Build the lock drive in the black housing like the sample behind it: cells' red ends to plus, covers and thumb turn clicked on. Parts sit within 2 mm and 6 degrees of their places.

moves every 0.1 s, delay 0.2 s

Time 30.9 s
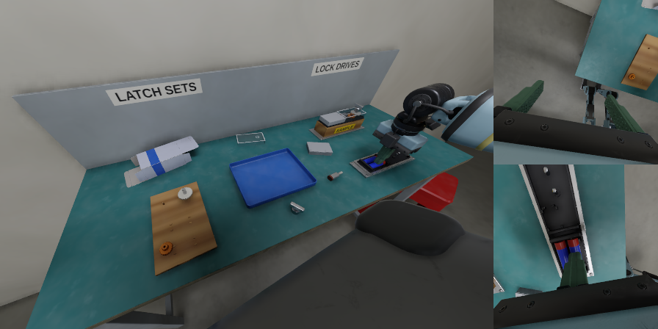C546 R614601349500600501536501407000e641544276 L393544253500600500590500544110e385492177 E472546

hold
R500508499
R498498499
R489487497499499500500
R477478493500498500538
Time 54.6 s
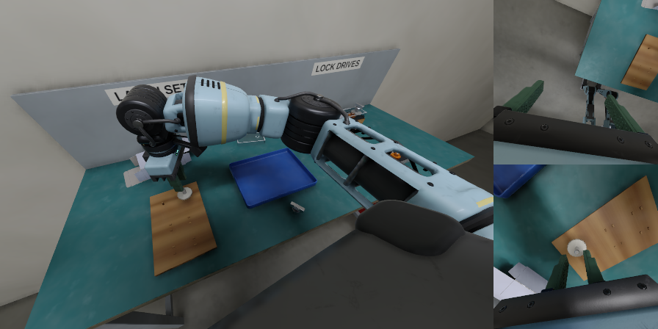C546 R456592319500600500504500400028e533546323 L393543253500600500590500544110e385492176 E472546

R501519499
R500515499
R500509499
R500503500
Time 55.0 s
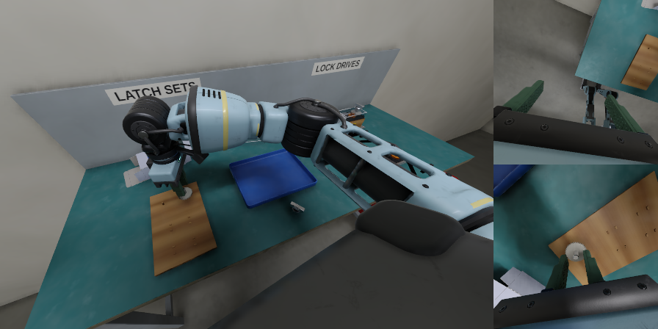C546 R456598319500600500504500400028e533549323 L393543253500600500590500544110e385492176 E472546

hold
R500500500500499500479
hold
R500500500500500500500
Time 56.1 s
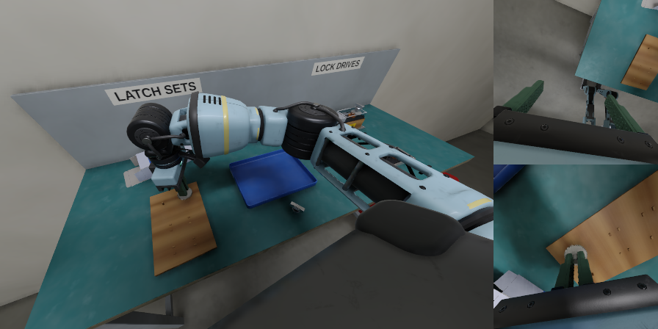C546 R456600319500600500504500400009e533550323 L393543253500600500590500544110e385492176 E472546

R511474502500502500500
R523476505500504500500
R538481510500506500500
R550489513499507500500
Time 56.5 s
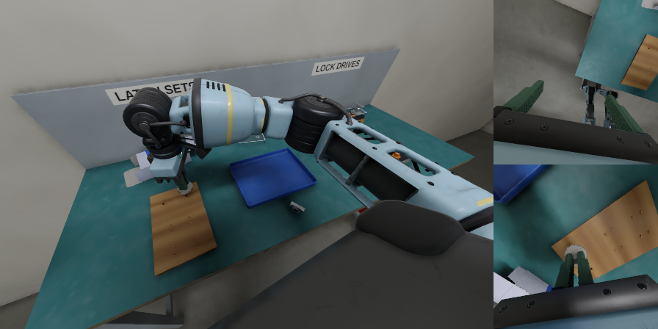C546 R458593319500600500503500400009e535547324 L393543253500600500590500544110e385492176 E472546

R557494515499509500500
R561498515500511500500
R562500515500512500500
R561500515499512499500
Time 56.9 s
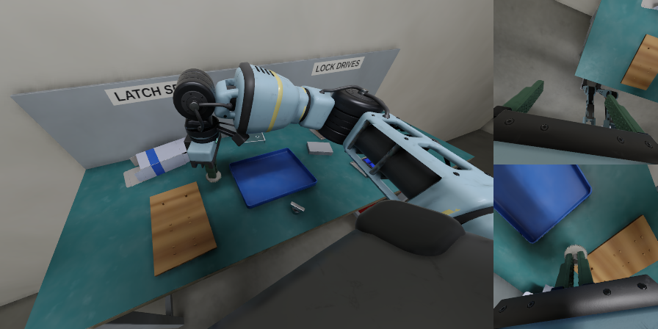C546 R481587325499600500490500400009e555545328 L393543253500600500590500544110e385492176 E472546

R561500515499512499500e558498492
R561500515500513500500e558497487
R561500515500514500500e559498482
R561500515500514499500
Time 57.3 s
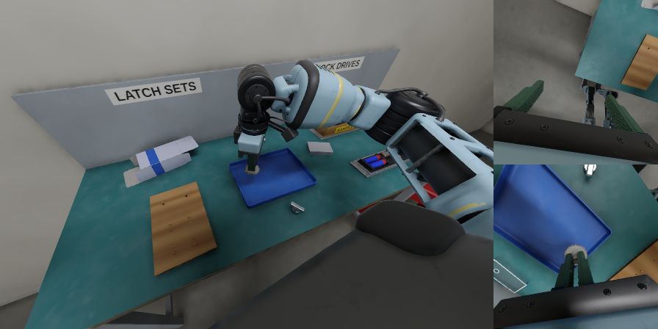C546 R508587331500600500472500404009e581546326 L393543253500600500590500544110e385492176 E472546

R561500515500514499500
R561500515500514500500
R561500515499514500500
R561500515499514500500
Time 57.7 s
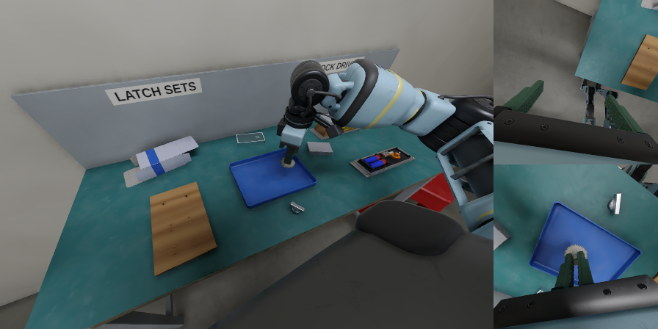C546 R535587337500600501452500412009e606546316 L393543253500600500590500544110e385492176 E472546

R560500515500514499500
R560500515500514499500
R561500515500514500500
R561500515500514500500
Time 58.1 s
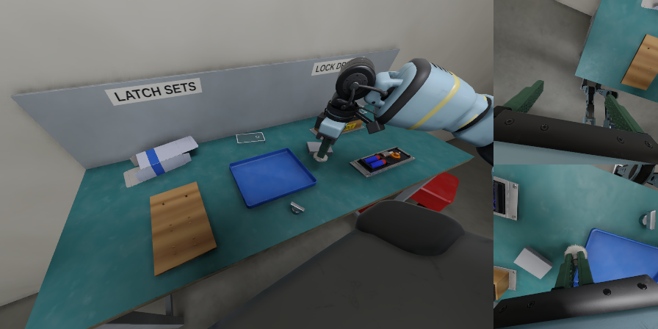C546 R562587344500600500434500425009e624545302 L393543253500600500590500544110e385492176 E472546

R561500515500513500500
R561500515500513500500
R561500515500512500500
R561501515500512499500
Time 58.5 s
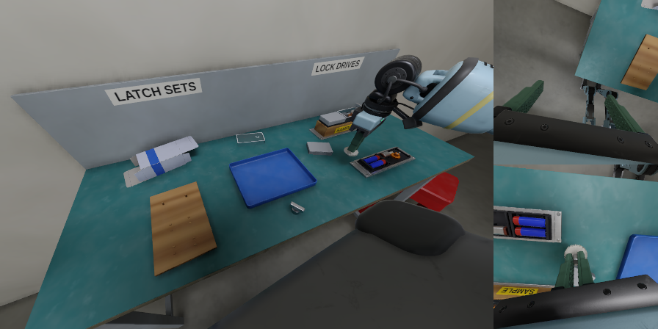C546 R589587350499600500420499440009e634543289 L393543253500600500590500544110e385492176 E472546

R560501515500511499500
R559502514500510500500
R556503514500509500500
R551505513500508499500
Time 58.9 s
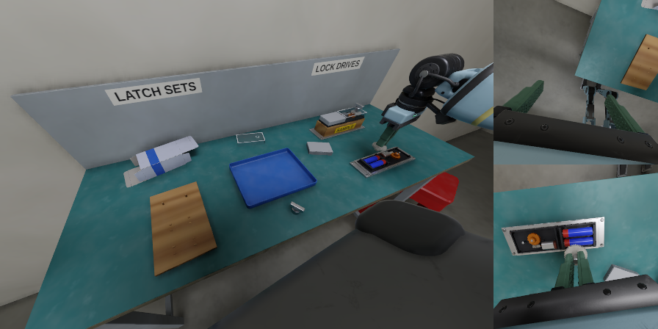C546 R616588356499600499411499455009e637541283 L393543253500600500590500544110e385492176 E472546

R543508511500505499500
R534509509501503499500
R522511507
R513511504
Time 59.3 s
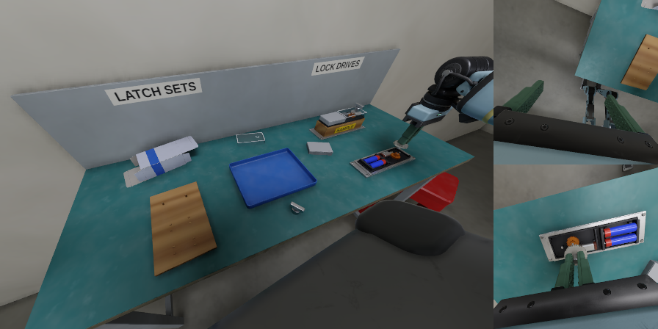C546 R637590361499600499407499464009e637541284 L393543253500600500590500544110e385492176 E472546

R506507502
hold
hold
hold
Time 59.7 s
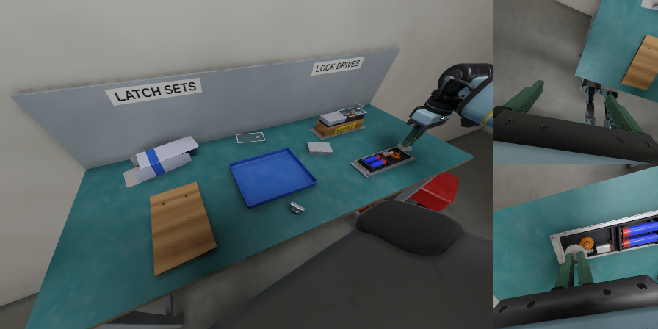C546 R642594362499600500406499465009e636542285 L393543253500600500590500544110e385492176 E472546

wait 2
R500503500
R501505500
R501506500
R501505500
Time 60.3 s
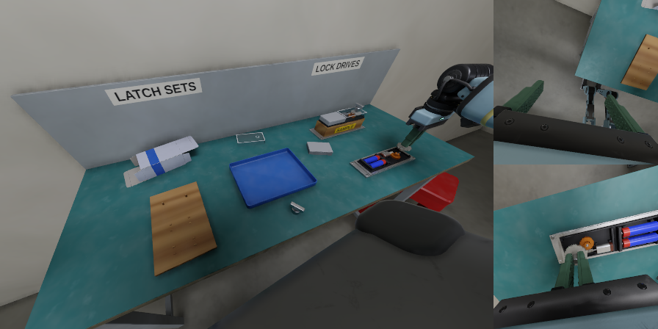C546 R642594363499600500406499465009e636542285 L393543253500600500590500544110e385492176 E472546

R500506500
R500506500
R500504500
hold
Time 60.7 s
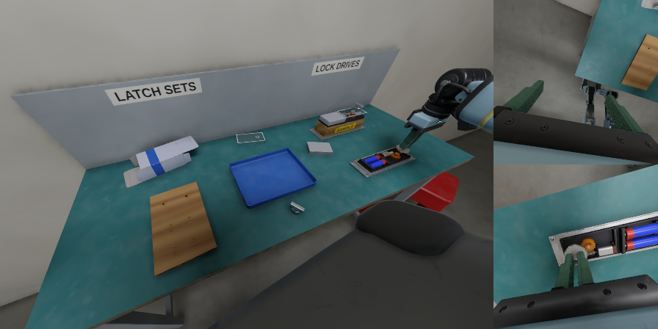C546 R643597363499600500406499465009e636542285 L393543253500600500590500544110e385492176 E472546

hold
R500504500
R500508500
R500506500
